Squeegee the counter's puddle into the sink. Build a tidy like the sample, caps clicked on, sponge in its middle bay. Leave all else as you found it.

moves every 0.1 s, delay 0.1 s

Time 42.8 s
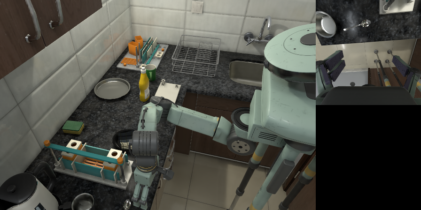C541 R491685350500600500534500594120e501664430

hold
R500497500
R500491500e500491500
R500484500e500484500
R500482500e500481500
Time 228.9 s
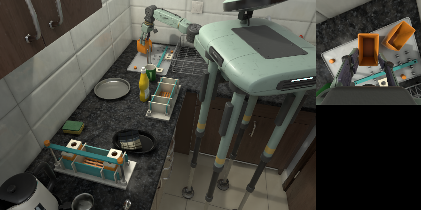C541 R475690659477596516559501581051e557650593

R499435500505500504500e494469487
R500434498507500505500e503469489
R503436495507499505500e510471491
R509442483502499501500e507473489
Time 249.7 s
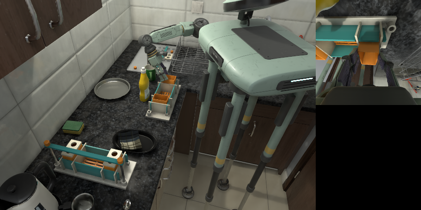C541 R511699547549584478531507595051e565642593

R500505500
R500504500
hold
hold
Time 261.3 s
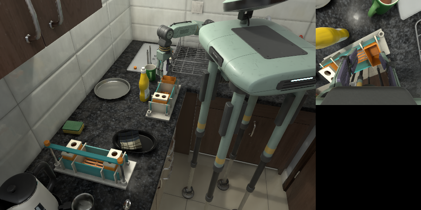C541 R509688548499600504569498572059e579645597

R506498562502518501500e536503501
R507498562502518501500e529503499
R507498562502518500500e526503499
R507498560502517500500e520501498
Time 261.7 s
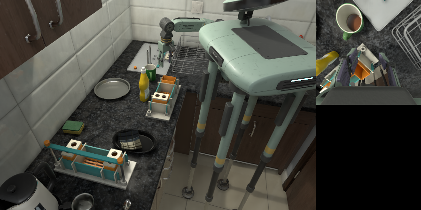C541 R512687573499600505585498552059e595645597

R506499561503518501500e517501498
R506499563503518501500e513500498
R506498560502517501500e508500499
R506498560502517501500e505499499
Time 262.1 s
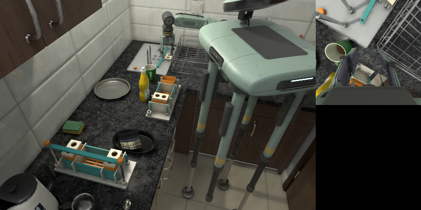C541 R515686601500600508596498526059e604645597

R507498561502518501500
R507499561502518501500
R506499561502518501500
R505501561503517500500e486499502
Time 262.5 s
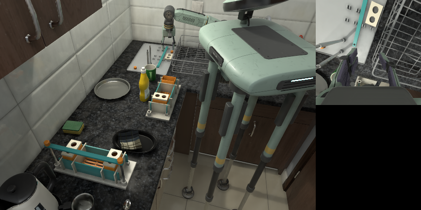C541 R518686623501600509600499504059e604646597

R505507558503517500500e485501502
R505517556503516501500e485507504
R504533546502513501500e489515505
R502546535502510501500
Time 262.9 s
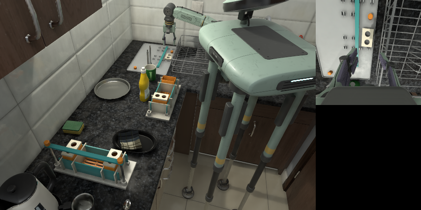C541 R521690647503599511598500480059e598647598

R499550519
R498548508501502500500
R498538501
R499527499e503511501
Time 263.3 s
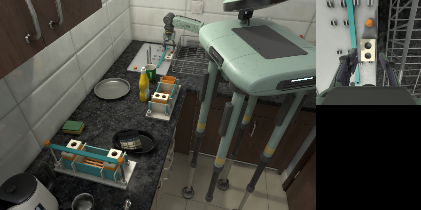C541 R522710654504599511596500473059e596657600

R499514499
R499504500
hold
R500500500
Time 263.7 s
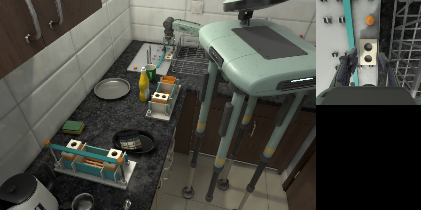C541 R521715654503599512596500473059e597660601

R500501500
R500506500
R500511500
R500513500
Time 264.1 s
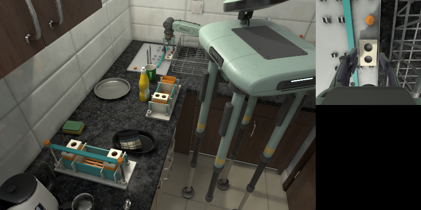C541 R521717654503599512596500473059e597661601

R500511500
hold
hold
R500500500
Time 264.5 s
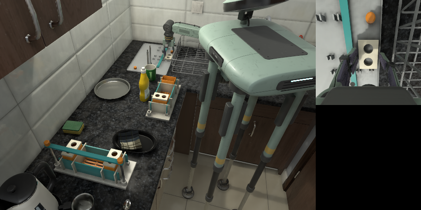C541 R521720654503599512596500473059e597663601

hold
R500500500500500500483
hold
hold
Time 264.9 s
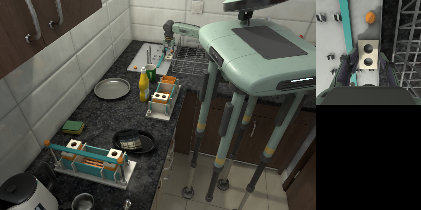C541 R521720654503599512596500473051e597663601

hold
hold
hold
hold
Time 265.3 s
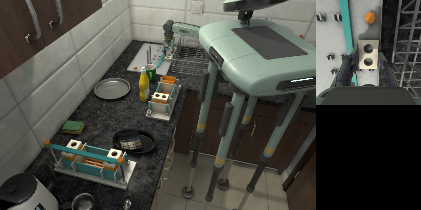C541 R521720654503599512596500473051e597663601

hold
hold
hold
hold
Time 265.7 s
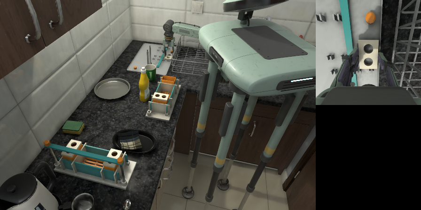C541 R521720654503599512596500473051e597663601

hold
hold
R500499500
R500496500
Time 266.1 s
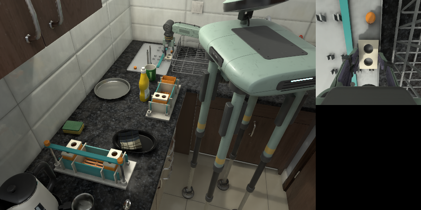C541 R521720654503599512596500473050e597663601

R499484499
R498472496500498500500e500484498
R493460486500493500500e500477497
R487457475500488500500
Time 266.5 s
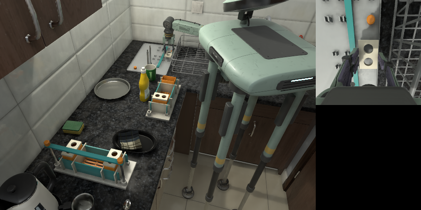C541 R521712653503599512597500475050e597660601

R480466460500482500500
R476479449500476500500
R476488441499473500500e503492498
R479491439499472500500
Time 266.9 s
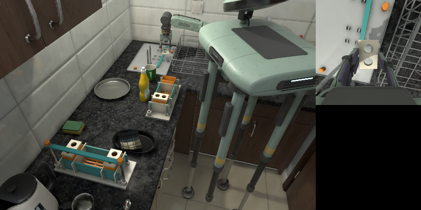C541 R511699633499599513600500508050e598653599

R483493436499471500500
R488494437499471500500e501500500
R492494434499470500500e502497499
R497493436499471500500
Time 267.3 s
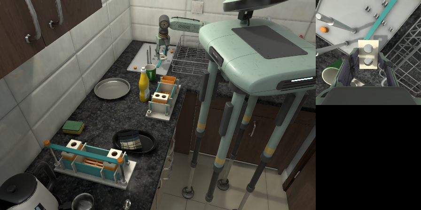C541 R506697610495599512590500543050e598652599

R502493436499471500500
R506493435499471500500e501501500
R510494436499471499500e500499500
R513493436499471499500e499501501
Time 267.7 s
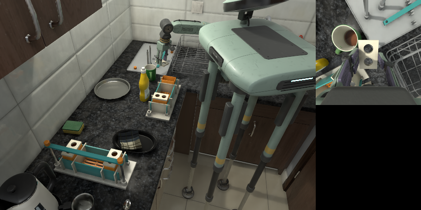C541 R507694583490599509565500576050e599651599

R515494443499474500500e499503501
R515495448499477500500e496502501
R513496459499482499500e495500501
R509497471499488499500e495500501
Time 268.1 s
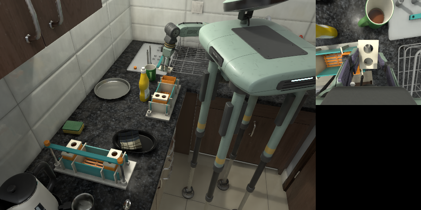C541 R514691559488599505533499595050e598651599

R504499486499494500500e498500500
Re499501500
R500500500
hold
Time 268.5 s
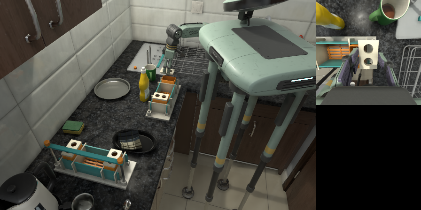C541 R515691555488599504527500596050e597651599

R500500498
R502503489500500502500
R504506479501501504500
R505507476501501505500
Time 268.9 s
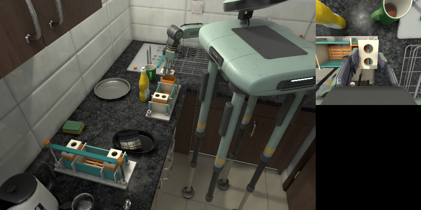C541 R516692552486599504528500596050e597651599

R504506478501501504500
R502507487
R501506495
R502504499
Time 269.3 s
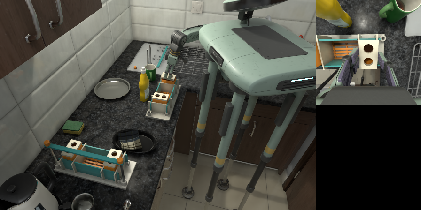C541 R517695545482598506529500596050e596651599

R503502499
R502501499499500498500
R500501500499500496500
R498503501499500495500
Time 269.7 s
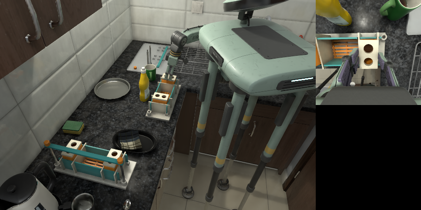C541 R518695545483599505529500596050e596651599

R498504501499500496500
hold
R500501500
hold
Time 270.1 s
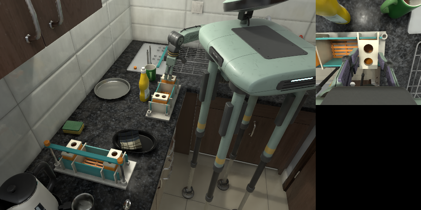C541 R517696545488599504529500596051e593651599

hold
R500501500500500500510
R500501500500500500509
hold
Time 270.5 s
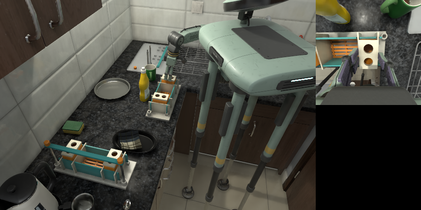C541 R517697545488599504529500596055e593651599

hold
hold
hold
R500494500
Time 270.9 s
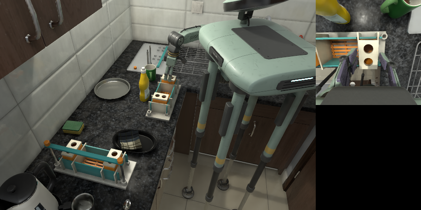C541 R517697545488599504529500596060e593651599

R500483500
R500481500
R500489500
hold
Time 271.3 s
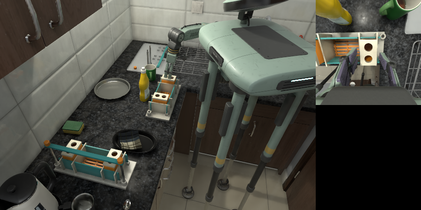C541 R517691545488599504529500596060e593649599

hold
hold
R498491504500500500463e502493498
R494482511
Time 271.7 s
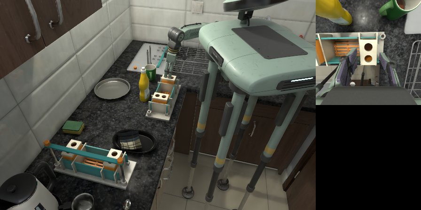C541 R517691545488599504529500596060e593649599

R486481524499502499500
R479489537499503498500
R474493546499503497500
R472493549500502497500
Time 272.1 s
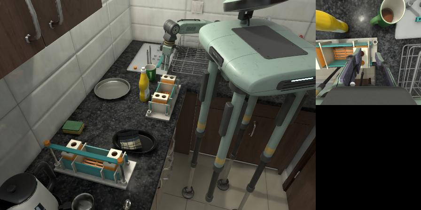C541 R509684559491600502532501595028e592647599

R471493550500503497500e490488497
R471493551500503498500e490480494
R472492551500503498500e485484495
R471492552500503498500e478493497
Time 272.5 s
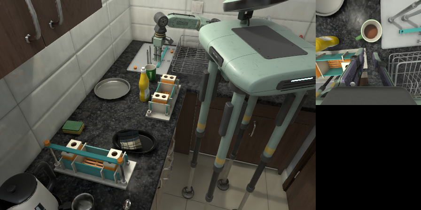C541 R499681577495600501535501594023e588644598

R471493551500503498500e473497497
R471494550500503498500e470498496
R474494546500503498500e469498495
R477494540e471498494
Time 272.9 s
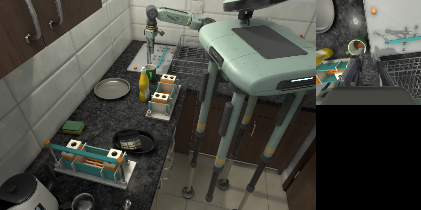C541 R488678597498600499539501592023e577642596

R482496531501502499500
R487497521
R494498511
R498499504501500500500
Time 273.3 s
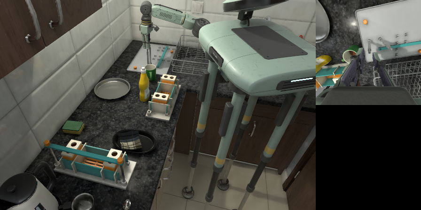C541 R481677609500600499541501591023e567642594

hold
hold
R501509499
R502517499
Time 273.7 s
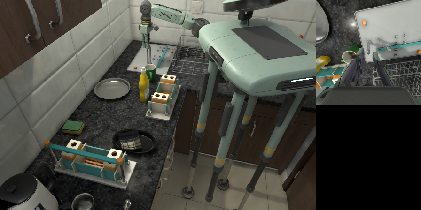C541 R481677609500600500541500591023e566642594

R501521500
R500520500
R500520500e504507503
R500520500
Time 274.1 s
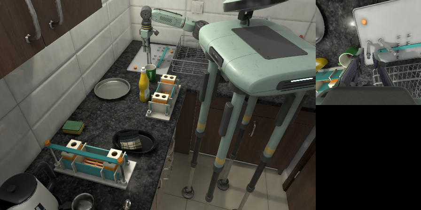C541 R482686609500600500541500591023e568646596

R500518500
R500516500
R500510500
hold
